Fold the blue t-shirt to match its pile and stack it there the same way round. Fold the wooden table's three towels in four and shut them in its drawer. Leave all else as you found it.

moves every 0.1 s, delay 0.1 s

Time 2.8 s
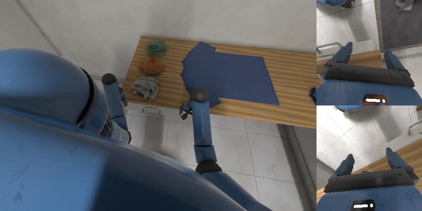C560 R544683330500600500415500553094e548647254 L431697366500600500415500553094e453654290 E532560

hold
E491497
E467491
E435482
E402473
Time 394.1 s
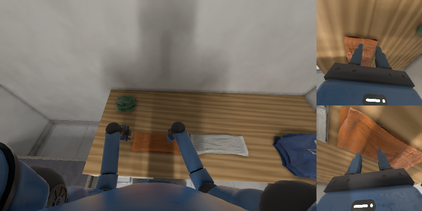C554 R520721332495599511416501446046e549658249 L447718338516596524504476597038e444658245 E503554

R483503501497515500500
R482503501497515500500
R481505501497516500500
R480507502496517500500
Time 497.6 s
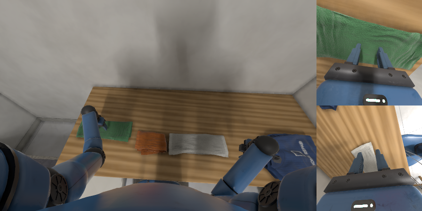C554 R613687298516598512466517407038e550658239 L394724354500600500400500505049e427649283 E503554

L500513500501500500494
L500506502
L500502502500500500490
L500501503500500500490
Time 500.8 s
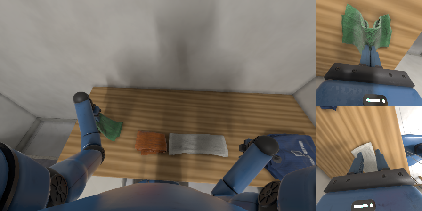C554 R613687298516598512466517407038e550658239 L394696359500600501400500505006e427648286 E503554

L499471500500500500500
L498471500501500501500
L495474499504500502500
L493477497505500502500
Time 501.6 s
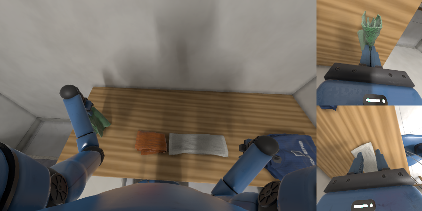C554 R613687298516598512466517407038e550658240 L390676357495599511400494505006e426648284 E503554

hold
hold
hold
hold
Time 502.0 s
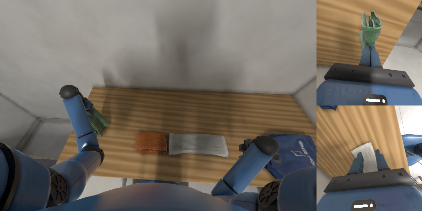C554 R613687298516598512466517407038e550658239 L390676357495599511400494505006e426648284 E503554

L501499500
hold
hold
hold
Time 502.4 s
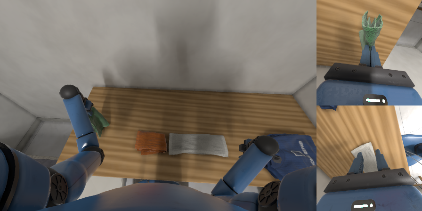C554 R613687298516598512466517407038e550658239 L390676357495599511400494505006e426648284 E503554

hold
hold
hold
hold
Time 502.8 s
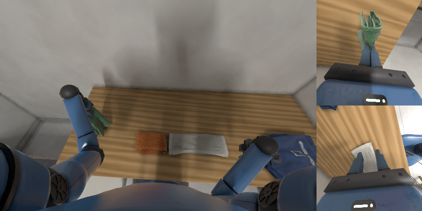C554 R613687298516598512466517407038e550658239 L390676357495599511400494505006e426648284 E503554

hold
hold
hold
hold
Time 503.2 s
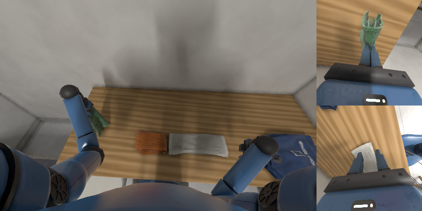C554 R613687298516598512466517407038e550658239 L390676357495599511400494505006e426648284 E503554

hold
hold
hold
L492498497500500501500
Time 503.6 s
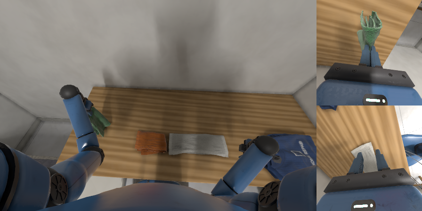C554 R613687298516598512466517407038e550658239 L390676357495599511400494505006e426648284 E503554

L484497494500500502500
L477496491499501503500
L471495487499501503500
L467495484498501503500
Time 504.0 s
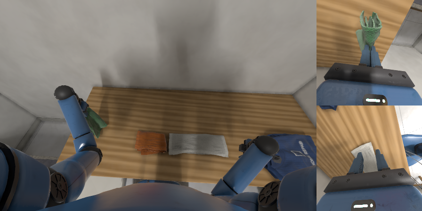C554 R613687298516598512466517407038e550658239 L383675354492599510401491506006e424648284 E503554

L465495483498501504500
L466496482498502503500
L466497481499502502500
L467498480499501502500
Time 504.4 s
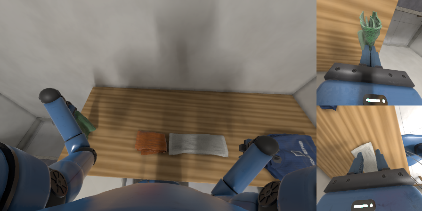C554 R613687298516598512466517407038e550658239 L368673347488599508401487508006e419647283 E503554

L467499479498501502500
L467500478498502501500
L468499477498502501500
L468499476
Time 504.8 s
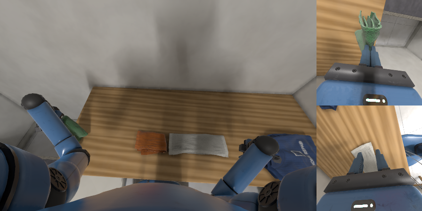C554 R613687298516598512466517407038e550658239 L353673337487599506402486511006e413646281 E503554

L469499476499501501500
L470500475499502501500
L471499474499502501500
L472499473499501501500
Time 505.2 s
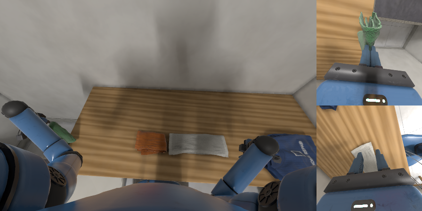C554 R613687298516598512466517407038e550658239 L339673326486599505402486513006e407644278 E503554

L474500473499501501500
L475500472499502501500
L476501471500502502500
L477502469500502502500
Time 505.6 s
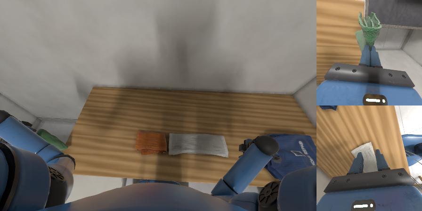C554 R613687298516598512466517407038e550658239 L327673314485599504402485516006e401643274 E503554

L477503468499502502500
L478503468
L479503468500501502500
L481504469500502502500
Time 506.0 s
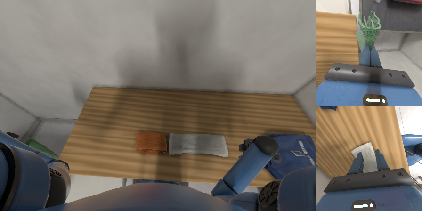C554 R613687298516598512466517407038e550658239 L317675300483598504403483518006e397642269 E503554

L484504470500502502500
L488503476
L492502482499501501500
L495501491
